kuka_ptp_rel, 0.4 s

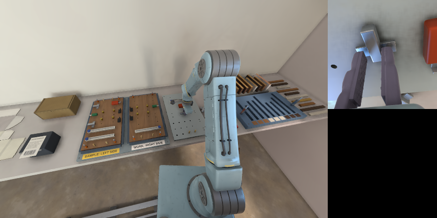R joints -6 40 0 109 -9 37 75, 548 51 23, -1 0 -100, 98 21 -1, 20. Torso joints 488. Base. Head 2 49. Camera 18 187 656, 65 2 -76, 3 -100 0

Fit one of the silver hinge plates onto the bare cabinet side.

PTP_REL {A1 -0.06, A2 0.46, A3 -0.03, A4 0.27, A5 0.26, A6 -0.83, A7 0.24}
